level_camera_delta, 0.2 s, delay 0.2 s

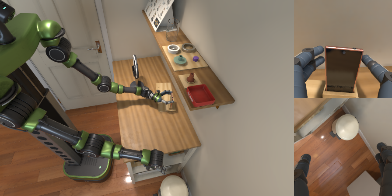R 64 1052 274, 29 95 -5, 89 -29 -35, 126, tips 0 -75 146, 12 74 147, -12 74 147. L 218 965 813, 100 0 4, 4 0 -100, 74, tips 0 46 146, 12 -46 147, -12 -45 147. Base. Camera 1917, 1 77 64, 100 -1 0

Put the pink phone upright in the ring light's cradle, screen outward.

R500500500 L500500500500500500480t500492500i500507500m500506500 B500500500
